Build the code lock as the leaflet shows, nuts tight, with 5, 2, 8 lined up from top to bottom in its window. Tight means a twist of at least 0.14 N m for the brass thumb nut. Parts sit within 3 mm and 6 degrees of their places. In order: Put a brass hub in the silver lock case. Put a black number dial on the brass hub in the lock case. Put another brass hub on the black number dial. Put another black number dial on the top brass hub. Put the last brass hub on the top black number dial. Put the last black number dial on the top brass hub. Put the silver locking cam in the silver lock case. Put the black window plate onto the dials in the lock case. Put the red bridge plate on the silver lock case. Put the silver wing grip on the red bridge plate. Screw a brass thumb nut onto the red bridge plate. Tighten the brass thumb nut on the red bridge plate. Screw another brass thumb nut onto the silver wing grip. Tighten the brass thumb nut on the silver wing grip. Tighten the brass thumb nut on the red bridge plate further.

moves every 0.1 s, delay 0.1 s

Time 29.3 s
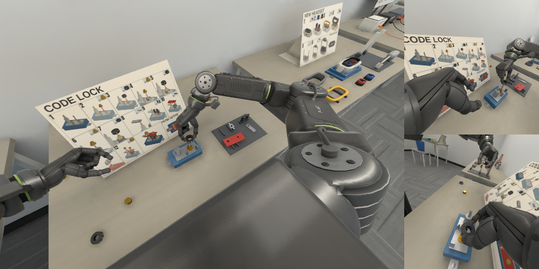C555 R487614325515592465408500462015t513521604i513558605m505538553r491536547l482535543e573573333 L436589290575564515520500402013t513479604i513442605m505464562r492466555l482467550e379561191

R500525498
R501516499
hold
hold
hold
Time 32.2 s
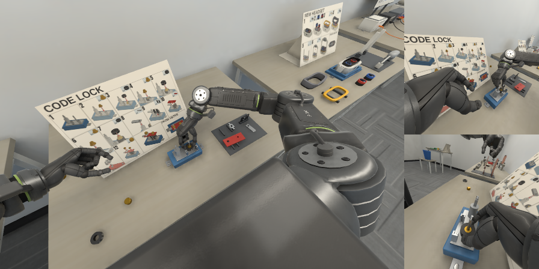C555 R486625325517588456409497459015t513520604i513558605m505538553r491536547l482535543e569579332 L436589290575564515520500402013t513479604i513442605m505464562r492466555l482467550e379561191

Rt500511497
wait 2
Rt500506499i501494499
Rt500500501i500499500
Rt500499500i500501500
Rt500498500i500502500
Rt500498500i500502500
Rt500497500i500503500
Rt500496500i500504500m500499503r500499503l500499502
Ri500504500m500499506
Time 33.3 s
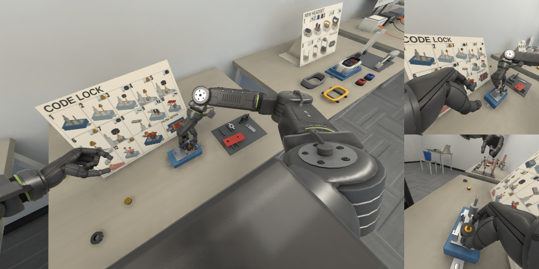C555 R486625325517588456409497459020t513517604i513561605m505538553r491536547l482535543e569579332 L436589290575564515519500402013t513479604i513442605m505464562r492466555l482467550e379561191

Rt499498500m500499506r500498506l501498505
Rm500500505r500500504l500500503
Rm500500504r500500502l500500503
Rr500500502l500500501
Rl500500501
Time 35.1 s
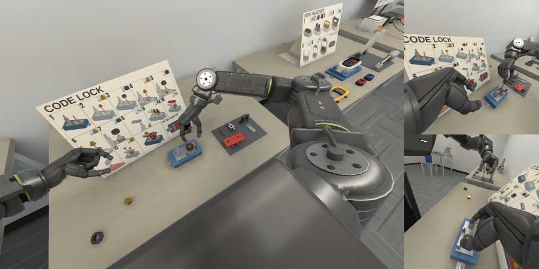C555 R494607323517588456409497459024t512514604i513565605m505536562r492534555l481534549e580566331 L436589290575564515519500402013t513479604i513442605m505464562r492466555l482467550e379561191

R561508488
R548507490
R535506493
R520503496
R510501498
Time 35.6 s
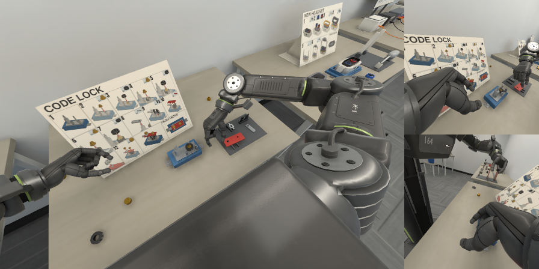C555 R514610320516588456409496459024t512514604i513565605m505536562r492534555l481534549e594560322 L436589290575564515520500402013t513479604i513442605m505464562r492466555l482467550e379561191

hold
hold
hold
L500499499
L494500503500500502500
L478500513500499508500
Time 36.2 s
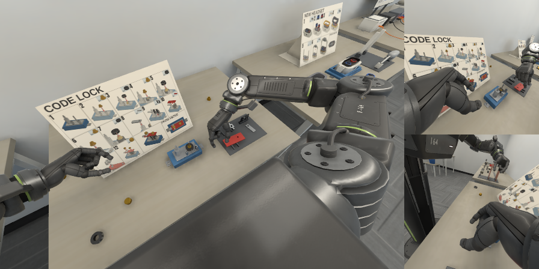C555 R516610319517588455409497459024t512514604i513565605m505536562r492534555l481534549e595560321 L436589290575565515520500402013t513479604i513442605m505464562r492466555l482467550e379561191

L456499526500499516500
L432494537499499523500
L414484542498500526500e493496535
L406473541496501527500e493494541
L410464533495502524500
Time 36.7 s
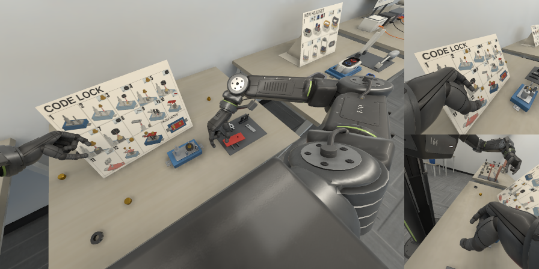C555 R516610319517588455409497459024t512514604i513565605m505536562r492534555l481534549e595560321 L409586304554583513519504402013t513479604i513442605m505464562r492466555l482467550e377561201

L422460524494504519500
L440462514495505514500
L459469507496505509500
L477481502
L490490500499501503500
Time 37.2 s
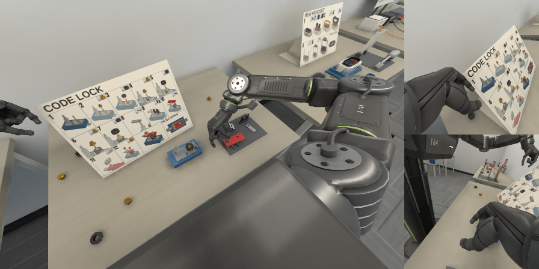C555 R516610319517588455409497459024t512514604i513565605m505536562r492534555l481534549e595560321 L385573310538592505513500401013t513479604i513442605m505464562r492466555l482467550e376557214

L497496499
hold
hold
hold
L500498500t500502500i500499500
L497492504i500498500
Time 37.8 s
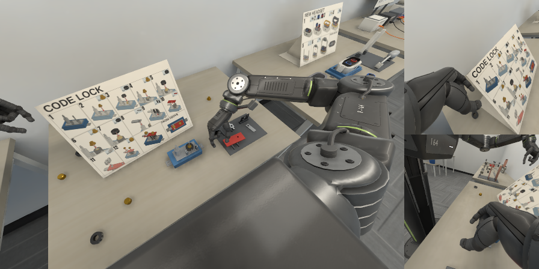C555 R516610319517588455409497459024t512514604i513565605m505536562r492534555l481534549e595560321 L384572310537593505513500401014t513479604i513442605m505464562r492466555l482467550e376556215

L492483509
L485471518t500501500e501482527
Re499498501 L480462525e505470535
L478464529e506466537
L478474529e508469535
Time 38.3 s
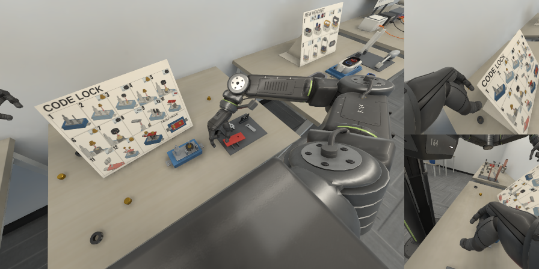C555 R516609319517588455409497459024t512514604i513565605m505536562r492534555l481534549e595560321 L378562318538593504512500401016t513481604i513440605m505464562r492466555l482467550e376549225

L482498525e507482526
L487522519e504497517
L493548513e501515506
Re498501501 L498564508e499527501
L501569505
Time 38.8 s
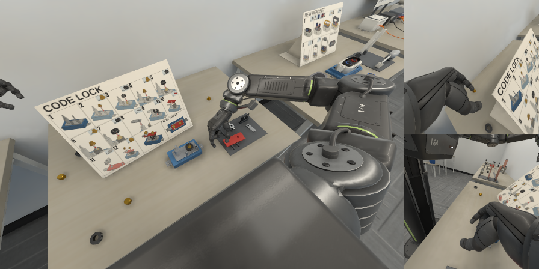C555 R516609319517588455409497459024t512514604i513565605m505536562r492534555l481534549e595560321 L372571326537593504512500401016t513481604i513440605m505464562r492466555l482467550e378548231

L502565503
L502552501
L502537500
L502521500
hold
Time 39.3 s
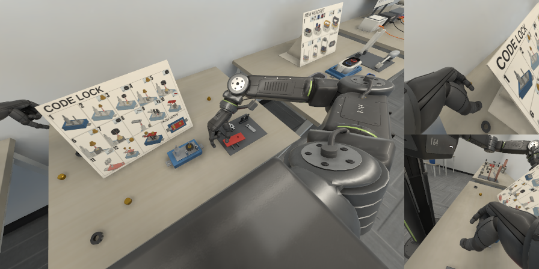C555 R516610319517588455409497459024t512514604i513565605m505536562r492534555l481534549e595560321 L373592327537593505513500401016t513481604i513440605m505464562r492466555l482467550e378558230

hold
hold
hold
B501500500
B507501500
B518502500
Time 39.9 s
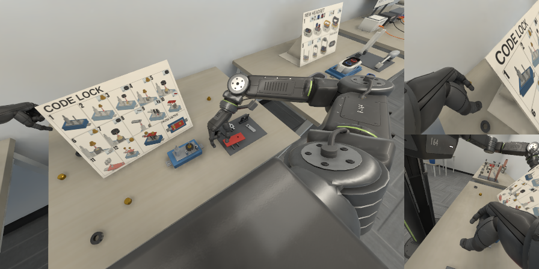C555 R516610319517588455409497459024t512514604i513565605m505536562r492534555l481534549e595560321 L373593328537593505513500401016t513481604i513440605m505464562r492466555l482467550e378558231

B531502500
B541503500
B548504500
B551505500
B549504501
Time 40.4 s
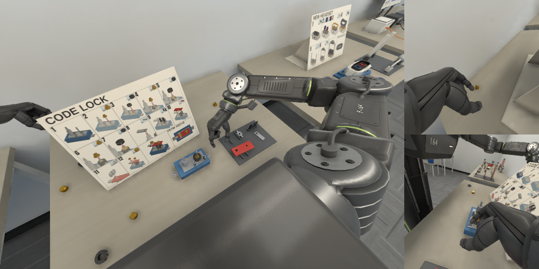C555 R516610319517588455409497459024t512514604i513565605m505536562r492534555l481534549e593560323 L373593328537593505513500401016t513481604i513440605m505464562r492466555l482467550e376558233

B543504501
R502499497 B533503500
B522502500
hold
hold
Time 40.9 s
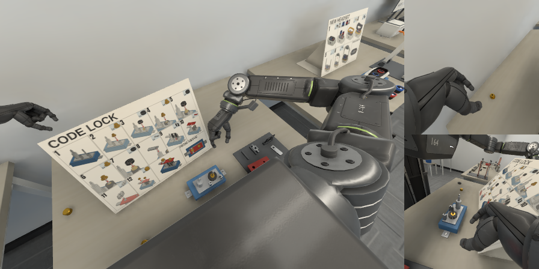C555 R517610318517588455409497459024t512514604i513565605m505536562r492534555l481534549e596560319 L374593327537593505513500401016t513481604i513440605m505464562r492466555l482467550e379558229

hold
hold
hold
hold
hold
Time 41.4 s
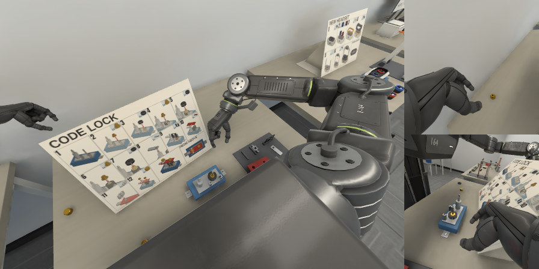C555 R516610319517588455409497459024t512514604i513565605m505536562r492534555l481534549e595560321 L373593327537593505513500401016t513481604i513440605m505464562r492466555l482467550e378558230

hold
hold
hold
hold
L503507503
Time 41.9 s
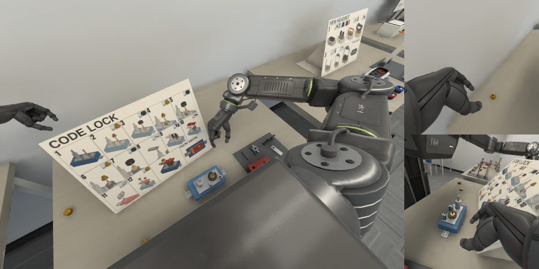C555 R516610319517588455409497459024t512514604i513565605m505536562r492534555l481534549e595560321 L373593327537593505513500401016t513481604i513440605m505464562r492466555l482467550e378558230

L505516507
L509530513
L512540518
L515549522
L517553524
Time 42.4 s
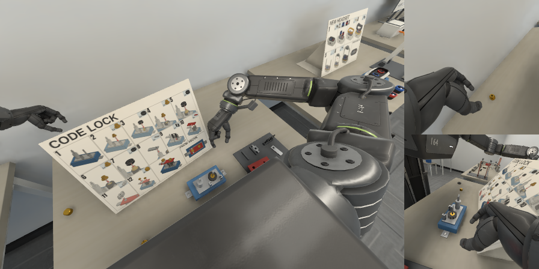C555 R516610319517588455409497459024t512514604i513565605m505536562r492534555l481534549e595560321 L376602332537593504512500401016t513481604i513440605m505464562r492466555l482467550e380563236

L516553524
L515549522
L512539517
L509528512
L505516506
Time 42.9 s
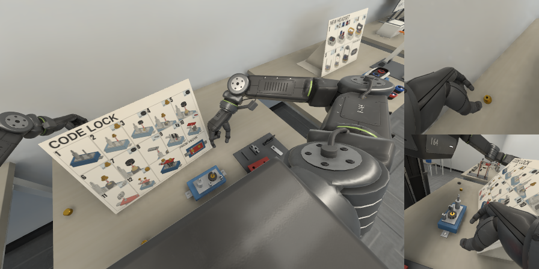C555 R516610319517588455409497459024t512514604i513565605m505536562r492534555l481534549e595560320 L382622341538593504512500401016t513481604i513440605m505464562r492466555l482467550e387572245

hold
L501502500
Le500497504
hold
hold
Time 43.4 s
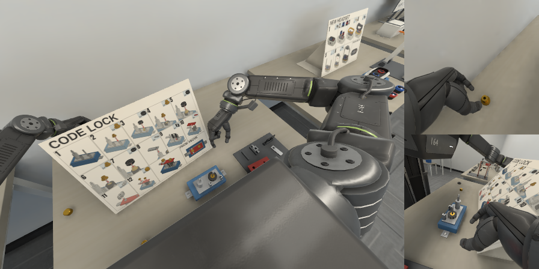C555 R516610319517588455409497459024t512514604i513565605m505536562r492534555l481534549e595560321 L383625342537593505513500401016t513481604i513440605m505464562r492466555l482467550e388573247

hold
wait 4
L500499498
hold
hold
hold
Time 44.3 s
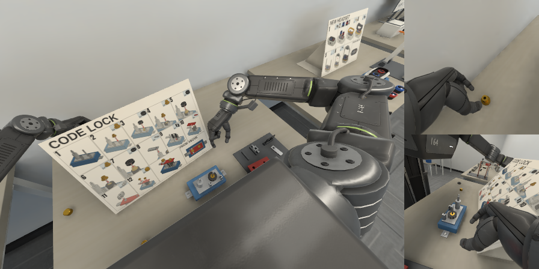C555 R516610319517588455409497459024t512514604i513565605m505536562r492534555l481534549e595560321 L382625342537593505513500401016t513481604i513440605m505464562r492466555l482467550e387572246

L506505499
L511512500
L513517500500501500500
L512518500
L508516500
L505514499
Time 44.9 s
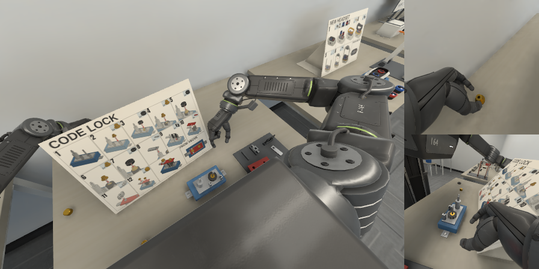C555 R516610319517588455409497459024t512514604i513565605m505536562r492534555l481534549e595560321 L386630343537593504512500401016t513481604i513440605m505464562r492466555l482467550e389575247

L502510499
hold
hold
hold
L500499498
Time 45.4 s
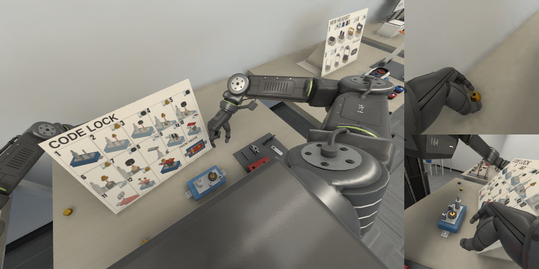C555 R516610319517588455409497459024t512514604i513565605m505536562r492534555l481534549e595560321 L387634343537593504512500401016t513481604i513440605m505464562r492466555l482467550e390577247

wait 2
Lt500495500i500504500
hold
Li500504500
Lt500496500i500505500
hold
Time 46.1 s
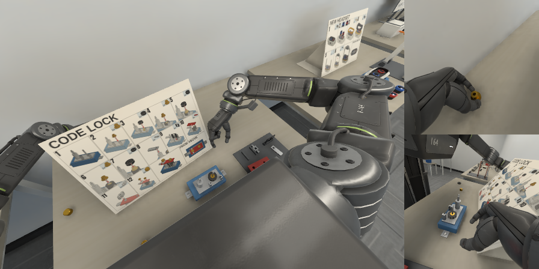C555 R516610319517588455409497459024t512514604i513565605m505536562r492534555l481534549e595560321 L387634343537593504512500401010t513476604i513444605m505464562r492466555l482467550e390577247

Lt500497500i500505500
Lt499497500i500505500
Lt500496500i501505500
Lt500499500i500502500
Lt501495498i501506498m500500499r500500499
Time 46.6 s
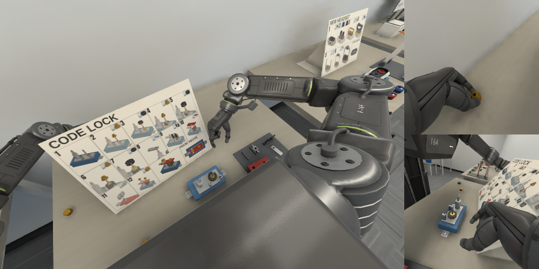C555 R516610319517588455409497459024t512514604i513565605m505536562r492534555l481534549e595560321 L387634343537593504512500401004t513473605i513449606m505464562r492466555l482467550e390577247

Lt501490497i501510496m500500497r500500497l501500498
Lt501488496i502511495
Lt501487496i502511496m500500497
Lt501488496m500500497r500500498l501500498
Lr500500498
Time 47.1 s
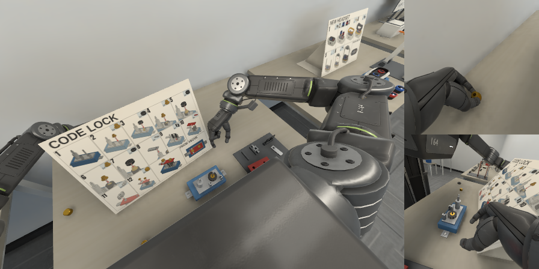C555 R516610319517588455409497459024t512514604i513565605m505536562r492534555l481534549e595560321 L387634343537593504512500401003t513472604i513450605m505463559r492466553l482467548e390577247

Li502512496m500500497r500500498l500500498
hold
Lm500500497r500500498l500500498
L501498499
L501492499
L500485499m500499498r500499498l500499499
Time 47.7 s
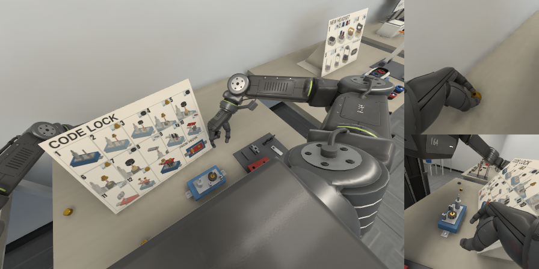C555 R516610319517588455409497459024t512514604i513565605m505536562r492534555l481534549e595560321 L387634343537593504512500401003t513471604i513450605m505463555r492466549l482467545e390577247

L500478499
L500476499
L500482499
L500490498
L500495499
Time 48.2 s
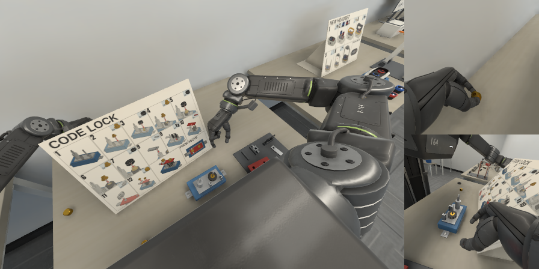C555 R516610319517588455409497459024t512514604i513565605m505536562r492534555l481534549e595560321 L387626343537593504512500401003t513471604i513450605m505462553r492465548l482466544e388573246

hold
hold
hold
L498491495
L494482491
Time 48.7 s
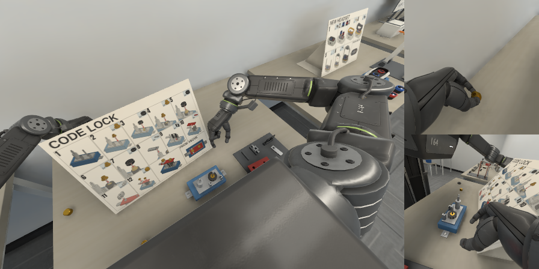C555 R516610319517588455409497459024t512514604i513565605m505536562r492534555l481534549e595560321 L387625343537593504512500401003t513471604i513450605m505462553r492465548l482466544e387573245

L487468484
L483457479e484477481
L479449475
L478445473
L478445473
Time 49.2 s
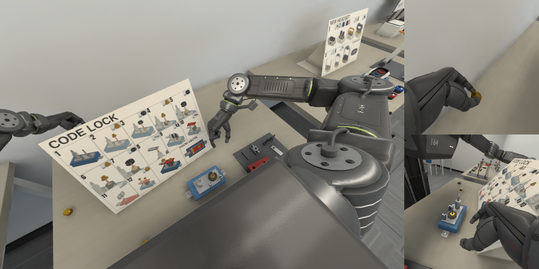C555 R516610319517588455409496459024t512514604i513565605m505536562r492534555l481534549e595560321 L380609335537593505512500401003t513471604i513450605m505462553r492465548l482466544e381565237

L479448475
L483458480
L488469485
L493482491
L497491495
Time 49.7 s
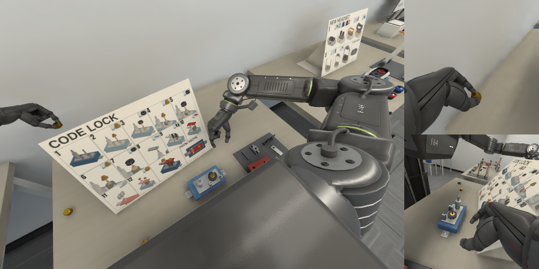C555 R516610319517588455409497459024t512514604i513565605m505536562r492534555l481534549e595560321 L373593328537593505512500401003t513471604i513450605m505462553r492465548l482466544e378559231

hold
hold
hold
B499500500
B491499500
L501499499 B478498500
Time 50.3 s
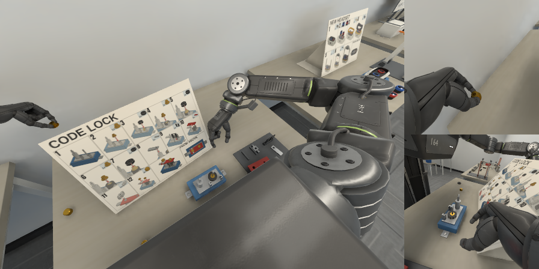C555 R516610319517588455409497459024t512514604i513565605m505536562r492534555l481534549e596560320 L373593327537593504512500401003t513471604i513450605m505462553r492465548l482466544e379558230

B462497500
B450496500
B444496500
B444496500
B449496500
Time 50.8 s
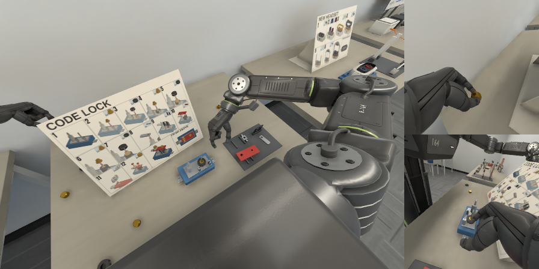C555 R516609319517588456409497459024t512514604i513565605m505536562r492534555l481534549e597560319 L373592327537593505512500401003t513471604i513450605m505462553r492465548l482466544e379558229

B460496500
B475498500
hold
hold
hold
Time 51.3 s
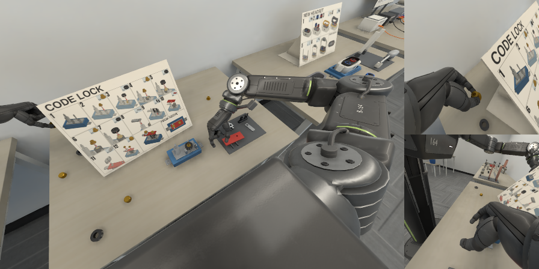C555 R515610320517588456409496459024t512514604i513565605m505536562r492534555l481534549e594560322 L373592328537593505512500401003t513471604i513450605m505462553r492465548l482466544e377558232

Lt502490497r500499499l500499499
hold
hold
hold
hold
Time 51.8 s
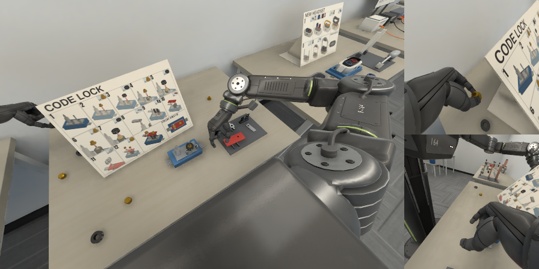C555 R516610319517588456409497459024t512514604i513565605m505536562r492534555l481534549e595560321 L373592328537593505512500401003t515472604i513450605m505462553r492464547l482465543e378558231

hold
hold
hold
R503497500499504500500t500497500i500503500
R505495503497509500500
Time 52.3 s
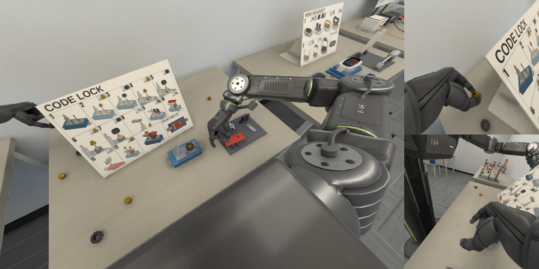C555 R516610319517588455409497459024t512514604i513565605m505536562r492534555l481534549e595560321 L373592327537593504512500401003t515472604i513450605m505462553r492464547l482465543e378558231

R509491506495516501500t500497500i500503500 Lt500489497r499499500
R513488509493522501500
R517485510492527502500
R518484511491530502500
R519483512491532502500
